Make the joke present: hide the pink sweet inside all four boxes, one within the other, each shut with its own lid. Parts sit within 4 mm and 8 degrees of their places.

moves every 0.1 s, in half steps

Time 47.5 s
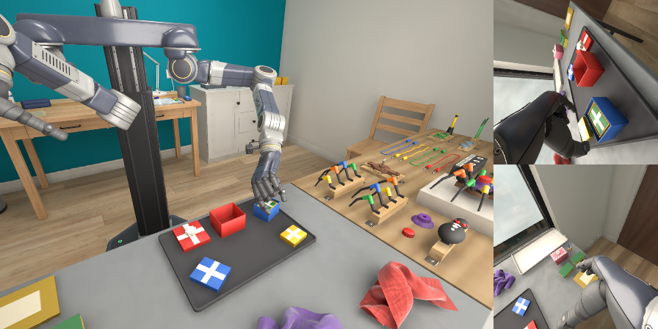C527 R411545340566575496462529412096t515488623i521606624m504606625r487607622l472604602e409547423 L524597381546579459566500575041t515492625i515415626m506457574r490460566l478460559e517532495

L543528437495516493500
L537528445495512493500e491560444
L528522459497508497500l500500501e493540448
L518514471498504499500e495524462
L510508485
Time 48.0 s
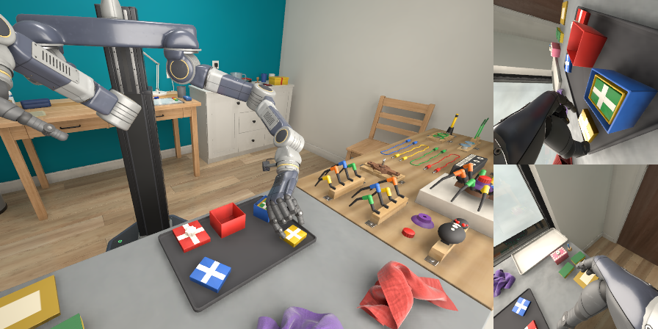C527 R411545340566575496462529412096t515488623i521606624m504606625r487607622l472604602e409547423 L533603368544577453572501569041t515492625i515415626m506457574r490459566l478460560e515546482

L502502494
hold
hold
L499502502498500499500
L499506502
L499510502498500499500
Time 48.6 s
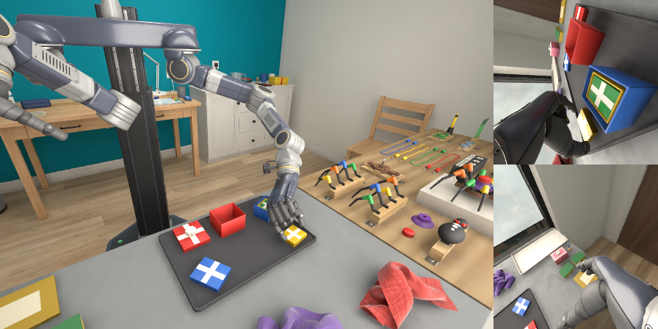C527 R411545340566575497463529412096t515488623i521606624m504606625r487607622l472604602e409547423 L533605367544576453572501569041t515492625i515415626m506457574r490459566l478460560e514548481

L499512502
L499510502
L497506500
L497502500
hold
